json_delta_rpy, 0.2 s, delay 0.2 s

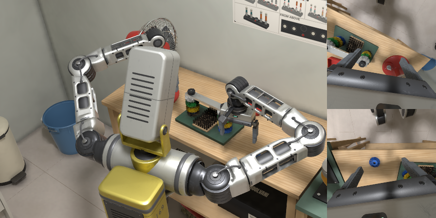R 370 -161 149, 0 0 -100, 0 100 0, 110. L 465 186 220, 0 0 -100, 0 100 0, 110. Base. Camera -757 -601 1247, 66 43 -62, 47 -88 -11

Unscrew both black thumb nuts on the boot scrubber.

{"right": {"position": {"x": -0.9, "y": -0.6, "z": 0.1}}, "base": {"forward": 0.0, "left": 0.0, "turn_left": 0.6}}
